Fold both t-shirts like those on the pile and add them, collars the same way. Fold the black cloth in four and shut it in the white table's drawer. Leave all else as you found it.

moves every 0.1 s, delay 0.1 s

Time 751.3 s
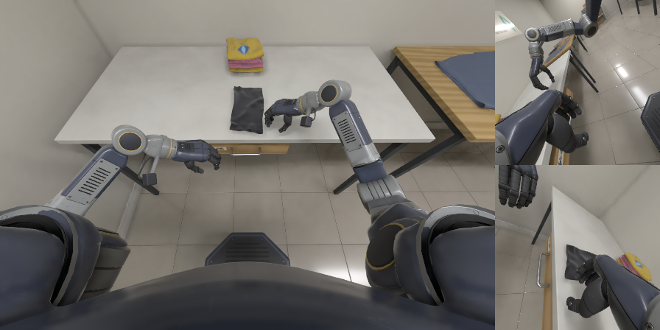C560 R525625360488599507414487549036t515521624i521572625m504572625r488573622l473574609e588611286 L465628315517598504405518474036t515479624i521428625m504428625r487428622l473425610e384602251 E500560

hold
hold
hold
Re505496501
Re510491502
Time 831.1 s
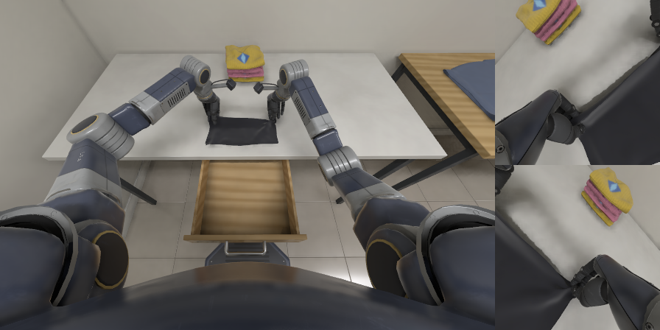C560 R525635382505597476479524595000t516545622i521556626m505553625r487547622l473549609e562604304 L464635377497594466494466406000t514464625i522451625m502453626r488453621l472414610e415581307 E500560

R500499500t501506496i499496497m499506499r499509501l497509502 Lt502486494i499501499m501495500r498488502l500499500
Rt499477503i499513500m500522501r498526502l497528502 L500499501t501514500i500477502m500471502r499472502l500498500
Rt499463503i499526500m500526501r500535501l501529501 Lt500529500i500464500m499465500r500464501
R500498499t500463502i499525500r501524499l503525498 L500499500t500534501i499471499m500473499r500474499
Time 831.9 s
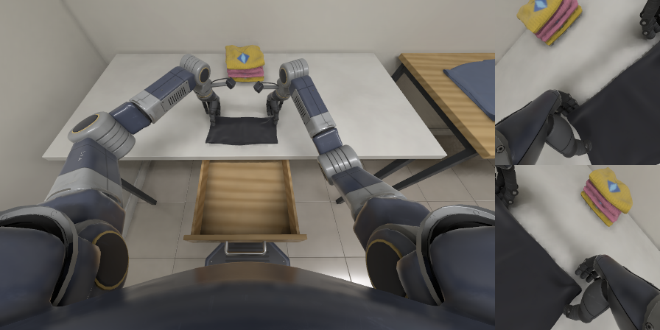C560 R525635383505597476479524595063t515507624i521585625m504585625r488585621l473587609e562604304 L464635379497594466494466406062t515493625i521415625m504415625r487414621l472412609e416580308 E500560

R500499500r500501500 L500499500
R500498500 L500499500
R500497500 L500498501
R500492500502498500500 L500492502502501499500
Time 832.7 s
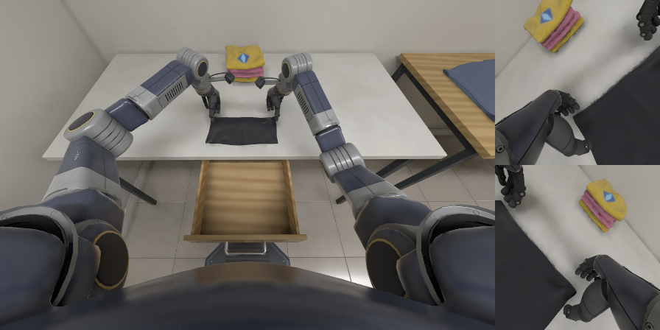C560 R525629384505598480475520595063t515508624i521585625m504586625r488586621l473588609e563602305 L463629381497595470491470405063t515492625i521414625m504414625r488414621l472411609e415578308 E500560

R500485501503496500500 L501485502504504499500
R497489499503493501500 L503489496503509498500
R494494497502489502500 L505494490503514497500e490501495
R493497497501486503500 L505497488503516497500
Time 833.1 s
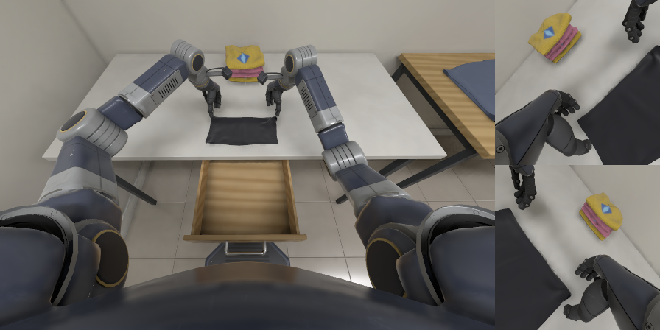C560 R524624384506599485466516593063t515508624i521585625m504586625r488586621l473588609e564601305 L464623381496597476480475405062t515492625i521415625m504414625r488414621l472411609e413577307 E500560

R492497497502486503500 L506497488503516497500
R492497497502486502500 L507497488502516497500
R493498496501486502500 L506497488502516497500
R493497497502486502500 L506497488502516497500
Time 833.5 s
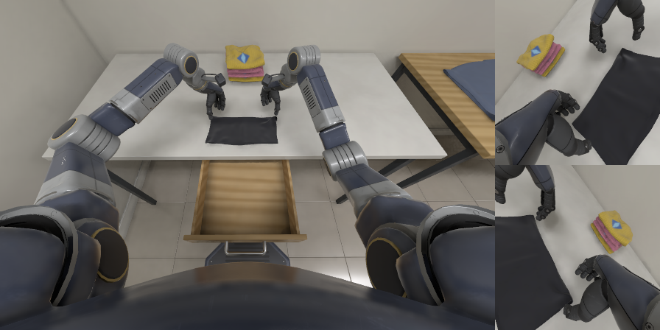C560 R521623384505599489446512584063t515508624i521585625m504586625r488586621l473588609e564601305 L467622376495598481456481412062t515492625i521415625m504414625r488414621l472411609e408579304 E500560

R493497497502486502500 L506497488503516497500
R493497497502486502500 L506497487503517497500
R493497496501486502500 L506497487502517497500
R493497497501486503500 L506497488502516497500
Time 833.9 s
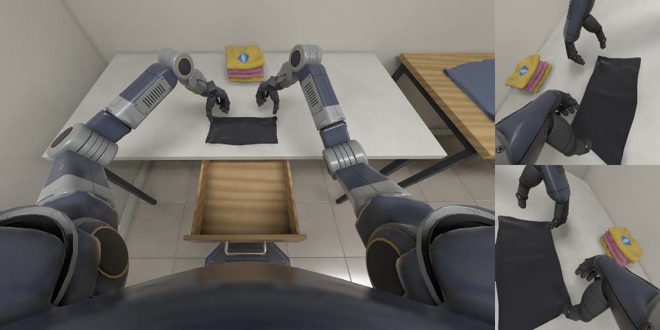C560 R518622383504600492429509570063t515508624i521585625m504586625r488586621l473588609e564600306 L470621371495599486434487426062t515492625i521415625m504414625r488414621l472411609e406583302 E500560

R492497497502486503500 L506498488502516497500e498502498
R493497497502487502500 L506498488502516498500
R493496497502487502500 L505497488503516498500
R493497497502486502500 L506497488503516497500
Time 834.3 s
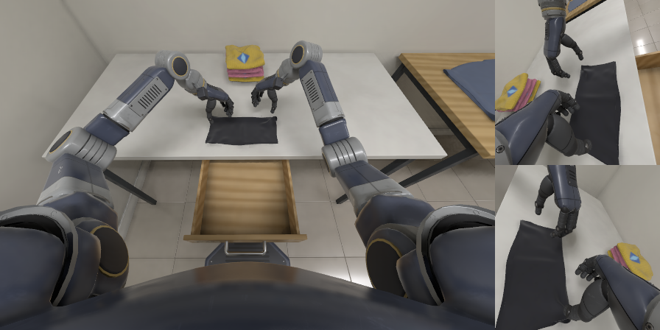C560 R514621382502600495416504554063t515508624i521585625m504586625r488586621l473588609e563599307 L472620367496600491418492444062t515492625i521415625m504414625r488414621l472411609e404584300 E500560

R493497496502486502500 L506497488502516497500
R493497497501486502500 L506497488502516497500
R493497497501486502500 L506497488502516497500
R493497497502486502500 L506497488502517497500
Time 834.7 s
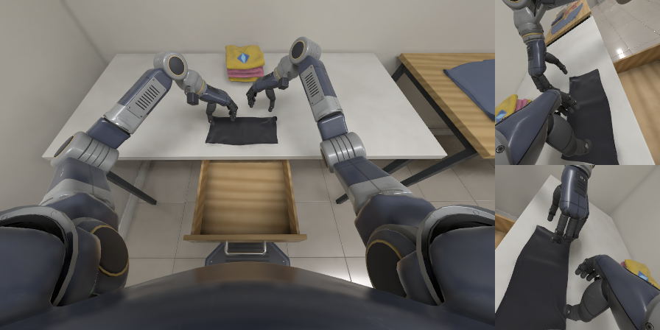C560 R511620381500600498406501534063t515508624i521585625m504586625r488586621l473588609e561596309 L475619362499600496406498466062t515492625i521415625m504414625r488414621l472411609e405587299 E500560

R493497497502486502500 L506497488502517497500
R493497496502486502500 L506497488503516497500e503500502
R494496497502488502500 L505498489503515497500
R497498498501493502500 L503498493501509499500
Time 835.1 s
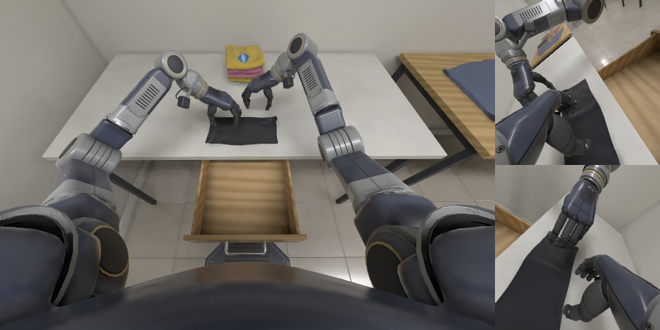C560 R508619381497600500401497514063t515508624i521585625m504586625r488586621l473588609e558593311 L478618357503600500400503491062t515492625i521415625m504414625r488414621l472411609e406588299 E500560

R499499498
L501499499500500500500
hold
R500500499t500505500i500496500m500496500r500496500l500495500 L501500499t500497500i500504500m500504500r500504500l500502500
R495505499500498499500i500495500m500495500r500495500 L505505498t500496500i500505500m500505500r500505500l500503500
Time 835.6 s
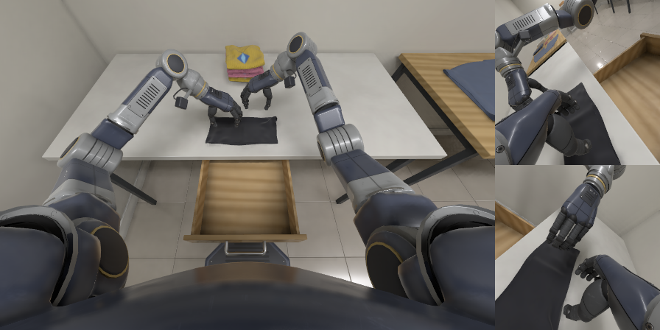C560 R507618380496600501401496510063t515508624i521585625m504586625r488586621l473588609e558591312 L478618356504600500400504496062t515492625i521415625m504414625r488414621l472411609e406588299 E500560

R490510500500497499500t500505500r500495500 L511511498500501501500r500505500
R488513501500497499500t500508500i500496500 L514513498t500500499i500501500m500501500l500503499
R488513501500498499500t500501500i500499500 L514512498t500493500i500504500m500502500
R488512500500498499500 L514512497500501501500t500498500i500501500m500501500l500502500
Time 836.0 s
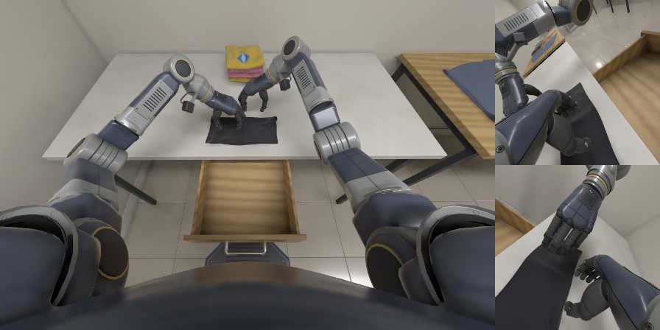C560 R503623381497600500400497506050t515515624i521579625m504581625r488581621l473583609e553590312 L483623356503600500400503497055t515489624i521419625m504419626r488419621l472416609e409591300 E500560

R487512500500497499500 L513512497t500494500i500503500m500502500
R488512500500497499500 L513512498t500501500i500498500m500499500
R487512500500497500500 L513512498501501501500m500499500
R488512500500497500500 L514513498m500499500
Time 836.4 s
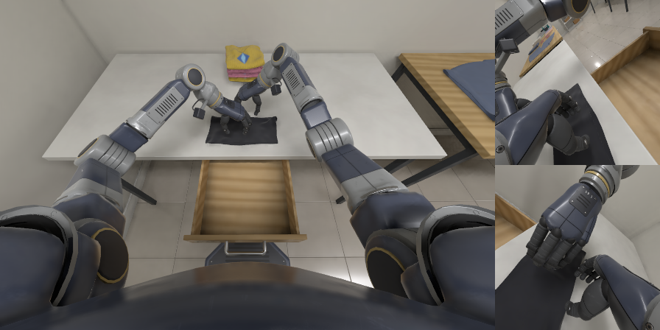C560 R497629382499600499400499502052t515513624i521580625m504581625r488581621l473583609e548587313 L488629356502600500400502498049t515485624i521421625m504420626r488419621l472417609e413593302 E500560

R489511500500498499500 L513512497e508501504
R493510499 L508510499
R498508498 L502508500
R500507497 L500508500
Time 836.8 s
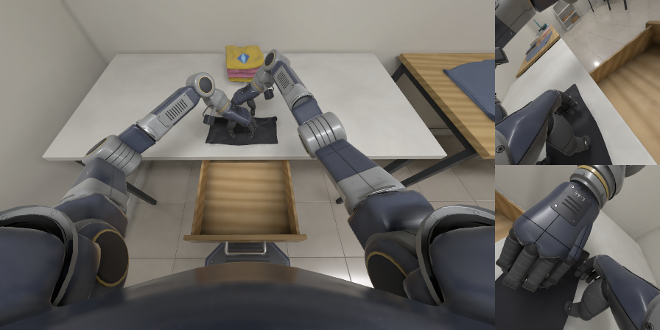C560 R493634382500600499400500499052t515513624i521580625m504581625r488581621l473583609e544585314 L493634355501600500400501499051t515486624i521420625m504419626r488419621l472417609e415594302 E500560

R501507497 L500507500
L501504499
R501501498
hold
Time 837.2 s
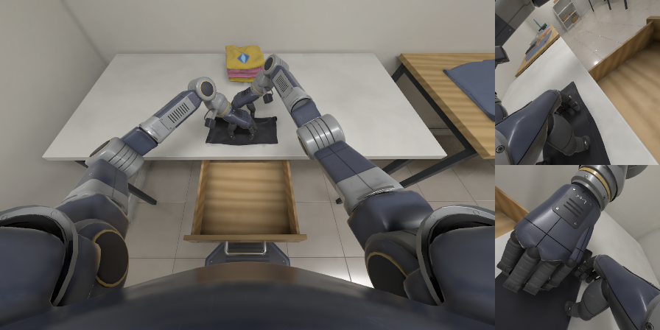C560 R493637382499600499400499499052t515513624i521580625m504581625r488581621l473583609e544586314 L493637356501600500400501499051t515486624i521420625m504419626r488419621l472417609e415595302 E500560

L500499499
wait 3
L500499500
hold
hold
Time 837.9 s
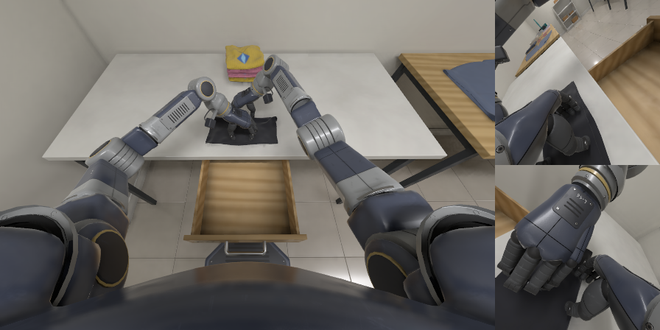C560 R493637382499600499400499499052t515513624i521580625m504581625r488581621l473583609e544586314 L493636356501600500400501499051t515486624i521420625m504419626r488419621l472417609e415595302 E500560

hold
L500500499
R501501498 L500501499
L500503499
R500501498 L500503499
R500501498 L501502499
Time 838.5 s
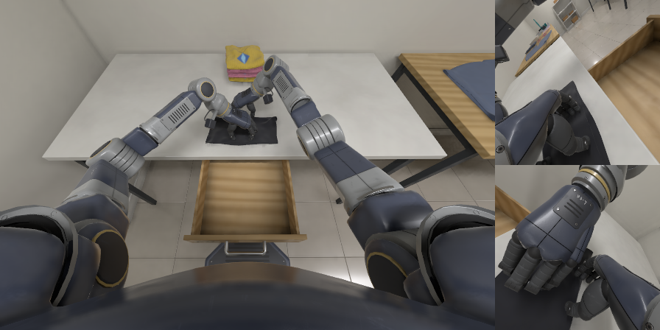C560 R493637382499600499400499499052t515513624i521580625m504581625r488581621l473583609e544586314 L493637356501600500400501499051t515486624i521420625m504419626r488419621l472417609e415595301 E500560

L501502499
R501501498 Lt500501500
L500502499
R501501498
R501502498 L500503499i501500500
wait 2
Rt500504500i500496500m500496500r500496500l500496500 Lt500496500i500504500m500504500r500504500l500504500
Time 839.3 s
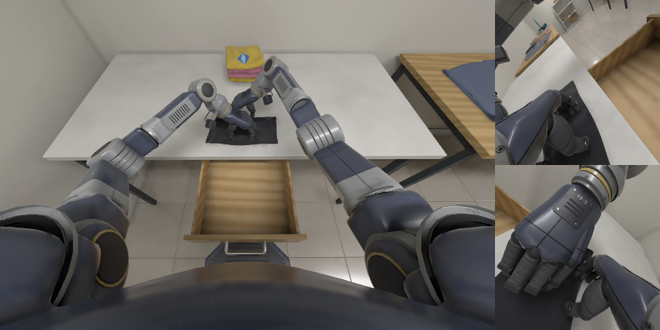C560 R493638382500600499400500499052t515514624i521580625m504581625r488581621l473583609e543586314 L493638356501600500400501499052t515487624i521420625m504420625r488419621l472417609e416595302 E500560

R501502498501499501500i500495500m500490500r500495500l500495500 Lt500495500i500505500m500505500r500505500
Rt500504500i500495500m500495500r500495500l500495500 Li500505500m500505500r500505500l500504500
Rt500504500i500495500m500495500r500495500l500495500 Lt500495500i500505500m500505500r500505500l500504500
Rt500504500i500495500m500497500r500495500l500495500 Li500505500m500505500r500505500l500504500
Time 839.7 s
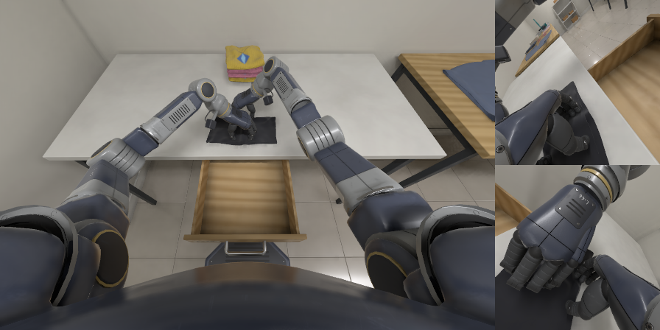C560 R493638382499600500400499498044t515516624i521575626m504574625r488576622l473578609e544587314 L493638356501600500400501499045t515485624i521424625m504424625r488424621l472422609e416595302 E500560

Rt500505500 Lt500495500l500504500
Li500503500
Rt500505500 L500502499t500495500
Rt500506499i500496499m500499500r500497500l499497500 Lt501494499i500503499m500502499r500504500l500505500
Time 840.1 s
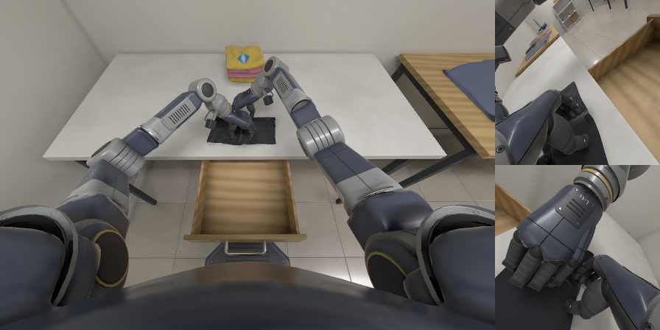C560 R493638382499600500400499498039t515518624i521571626m504571625r488571622l473574609e544587314 L493637356501600500400501499038t515482625i521428625m504428625r488429621l472426609e416595302 E500560

Rt501518497i500490498m500496499r500494500l499494500 Lt502482496i500510498m500506498r500506500l500506500
Rt502528493i500485496m500493498r500494500l500494500 Lt503472492i500515496m500509497l501506500
Rt502521495i500489498r500495500l500495500 L500502499t502480495i500511498m500506499r500504500
Rt500506499i500495500m500495500r500495500l500495500 Lt500494499i500504499m500504500r500504500l500504500
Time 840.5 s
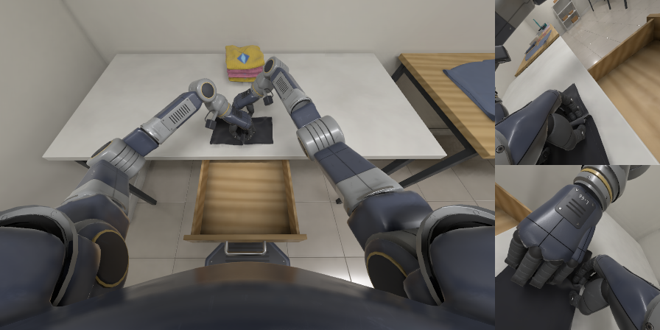C560 R493638382499600500400499498011t516538621i521560623m504566624r488565622l472568609e544587313 L493638356501600500400501499008t517460620i521439623m504436623r488434621l472432609e416596302 E500560

Rt499496502i500499501r500495500l500495500 Lt499506503i500500501m500501501r500505500l500505500
Rt499495502r500495500l500495500 Lt499508503m500501501r500505500l500505500
Rt499495502r500496500l500495500 Lt499508503i500499502l500504500
Rt499495502i500500501m500498501r500497500 Lt499506502m500501501r500503500
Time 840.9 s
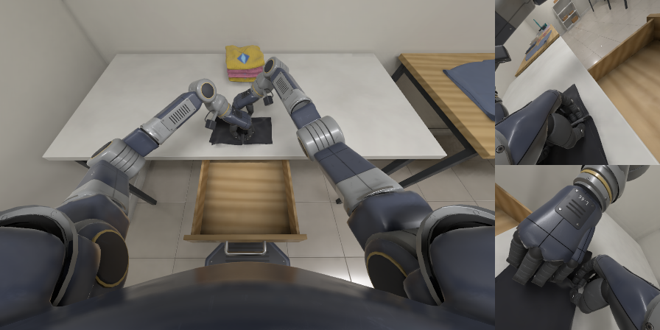C560 R493638382499600500400499498010t516536622i521559624m504563624r488559622l472562609e544587313 L493638356501600500400501499010t516464622i521440623m504438624r488440621l472438609e416596302 E500560

Ri500501501r500498500 Ll500502500
Rt499496501r500498500l500498500 Lt500503501m500501501r500502500l500502500
Rm500498500r500498500l500498500 Lt500503501r500502500
Rt500502500i500498500m500497500r500498500 Lt500498500i500501500m500503500
Rt501514496i500492498m500494498 L500501499t501486496i500507498m500506498l500501500
Rt502525490i500486495m501491497l500499500 Lt503475490i499513496m500509497r500501500
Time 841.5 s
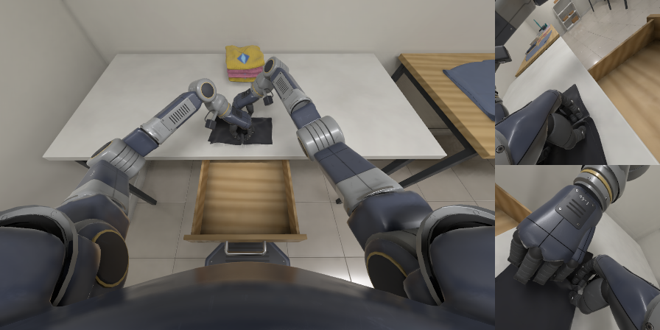C560 R493638382499600500400499498013t516533623i521559625m504561625r488556622l472557609e544587314 L493638356501600500400501499012t515467623i521441624m504439625r488443621l472441609e416596302 E500560

Rt503529487i499483493m501490496r500498500l500498500 Lt503472487i499514494m500509496r500502500l500502500
Rm500492497 Li499514495m501507498r500503500l500502500
Rt503525488m500493497r500498500l500498500 Lm501507498l500502500
Rt503525488i500482493m500492497r500498500l500498500 Lt503476488i500515494m501508497r500503500l500502500
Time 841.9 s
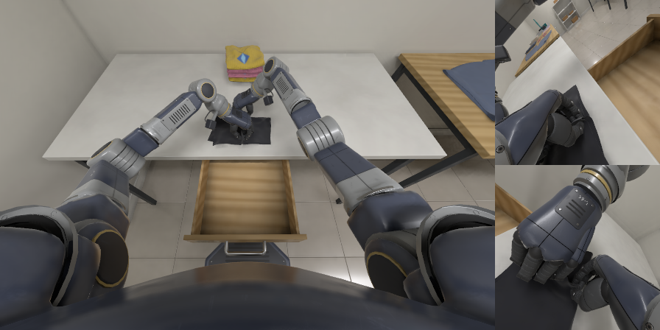C560 R493638382499600500400499498002t516540622i520556624m504556624r488554622l472556609e544587314 L493638356501600500400501499000t516459621i520444624m504444624r488445622l472443609e416596302 E500560

Rt503526488m501491497r500498500l500498500 Lt503475488i500516494m500508497r500503500l501503500
R501501499t503526487i498481493r500498500l500498500 L500501499m500509497r500503500
Rt502528486m500490496r500498500l500498500 Lt503474487i499517493l500502500
R501501498t502528486i496481492m500490496r500498500l500498500 Lt503473487i499517493m501509496r500503499l500502500
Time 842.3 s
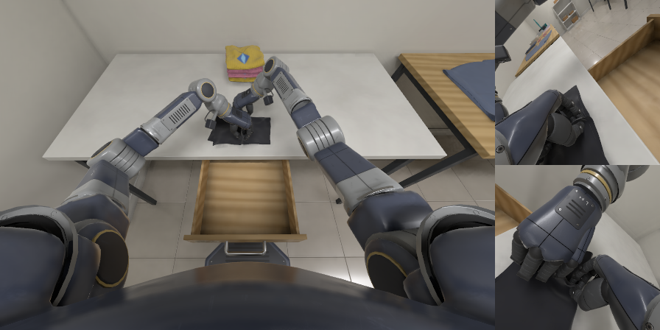C560 R493638382499600500400499498001t518540622i523556625m505555625r488551622l472553609e544587314 L493638356501600500400501499000t516459622i521445624m504445624r487447622l473446609e416596302 E500560

Ri502479491r500498500l500498500 Li498518493m501509496
Rm501491496r500498500
Rt503527486i503478491l500499500 Lt503472486m500510496r500502500l500501500
L500501499i502519492r500502500l500502500
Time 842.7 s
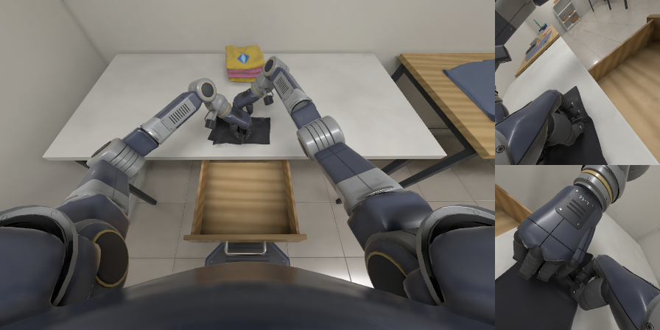C560 R493638382499600500400499498000t517541622i518557626m504553625r488549622l472551609e544587314 L493638356501600500400501499000t515459622i518445625m505446625r487449622l472448609e416596302 E500560

Rl500499500
Rt502528486r500499500 Lt505471485m500510495r500502500
R501500498i501478490 Li502520491
hold
Ri501477490m501490495l500499500
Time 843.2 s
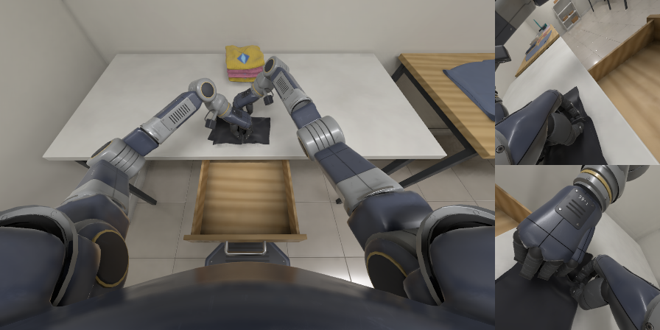C560 R493637382499600500400499498000t518541622i519557626m504553625r488548622l473550609e544587313 L493637356501600500400501499000t515459622i519445625m503446625r487450622l472450609e416596302 E500560

Lt503471485r501502499
Li496519491
hold
R500500499t502529485 L500500498
R500496498 L500496498i495519492
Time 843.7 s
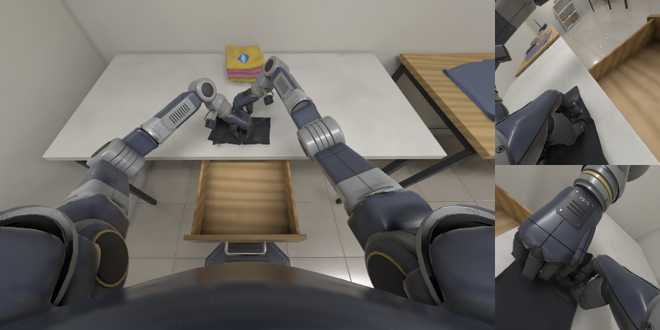C560 R493637382499600500400499498000t518541622i519557626m504553625r488547622l473549609e544587313 L493637356501600500400501499000t518459623i525446625m503447625r488451622l472450609e416595302 E500560

R501491498 L500492498
R501489498 L500489498
R501488498 L500488497i502522490m502509496l500501500
R501488497 L500488498t505471485
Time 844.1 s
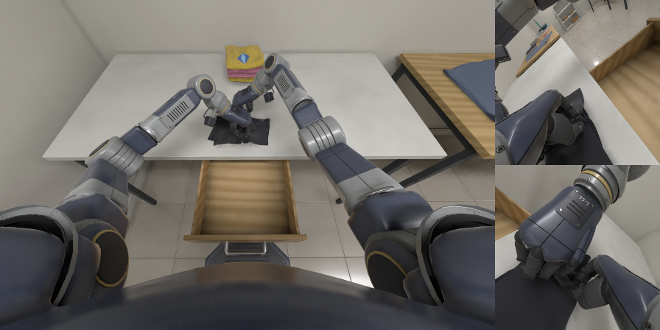C560 R493634381499600500400499498000t518541622i519557626m504554625r488547622l473549609e545587313 L493634356501600500400501499000t514458622i516444626m503449624r488452622l472450609e415594302 E500560

R501488498 L501489498
R501490498 L501489498r500501500
R500489498 L500489498i496521490
R500489498 L500489498
